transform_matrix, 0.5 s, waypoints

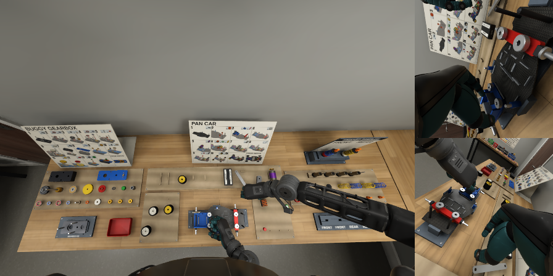R 215 -201 109, -6 -2 -100, -3 100 -1, 17, tips 15 25 124, 15 70 125, 7 44 73, -10 40 66. L 78 -17 76, -3 71 -70, -100 -1 3, 27, tips 15 -18 125, 15 -76 125, 6 -44 74, -10 -40 66. Base. Head 0 69. Camera 216 0 887, 36 0 -93, 0 -100 0
right matrix: -0.998 -0.026 -0.058 0.215 -0.025 1.000 -0.015 -0.201 0.058 -0.014 -0.998 0.109; gripper: 0.017; thumb: 0.015 0.025 0.124; index: 0.015 0.070 0.125; middle: 0.007 0.044 0.073; ring: -0.010 0.040 0.066
left matrix: -0.014 -0.999 -0.032 0.078 -0.705 -0.013 0.709 -0.017 -0.709 0.032 -0.704 0.076; gripper: 0.027; thumb: 0.015 -0.018 0.125; index: 0.015 -0.076 0.125; middle: 0.006 -0.044 0.074; ring: -0.010 -0.040 0.066
base: 0.000 0.000 0.000
head: -0.002 1.201

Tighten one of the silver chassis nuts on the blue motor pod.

right matrix: -1.000 -0.008 0.003 0.222 -0.008 1.000 0.003 -0.205 -0.003 0.002 -1.000 0.111; thumb: 0.015 0.024 0.124; middle: 0.006 0.044 0.074
left matrix: -0.016 -0.999 -0.034 0.078 -0.705 -0.012 0.709 -0.016 -0.709 0.035 -0.705 0.076; thumb: 0.015 -0.017 0.125; middle: 0.006 -0.044 0.075
head: -0.005 1.201
